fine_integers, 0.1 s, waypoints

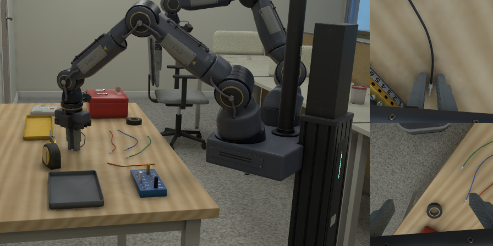R 445 24 1053, 0 0 -100, 0 100 0, 110. L 515 427 813, 0 -6 -100, -99 -15 0, 15. Camera -677 1530 1309, 55 -80 -24, -82 -58 5
44520,2437,105272,9,-31390,21,11000,51519,42659,81262,23518,-20179,650,1453

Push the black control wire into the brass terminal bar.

44468,2417,105310,8,-31403,5,11000,51513,42585,81305,23536,-20181,600,0
